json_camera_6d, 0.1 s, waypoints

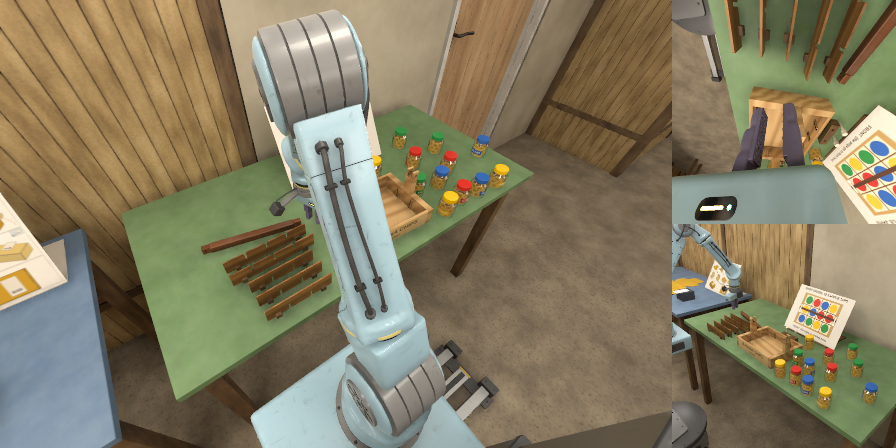R -64 -23 764, 0 67 75, -83 -42 37, 20. Base. Camera 752, 0 -67 -75
{"arm": {"position": [-0.064, -0.023, 0.764], "rotation": [-0.564, 0.616, -0.551, -0.826, -0.422, 0.374], "gripper": 0.020}, "base": [0.000, 0.000, 0.000]}

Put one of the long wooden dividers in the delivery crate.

{"arm": {"position": [-0.152, -0.010, 0.817], "rotation": [-0.734, 0.504, -0.455, -0.679, -0.550, 0.487], "gripper": 0.020}, "base": [0.000, 0.000, 0.000]}
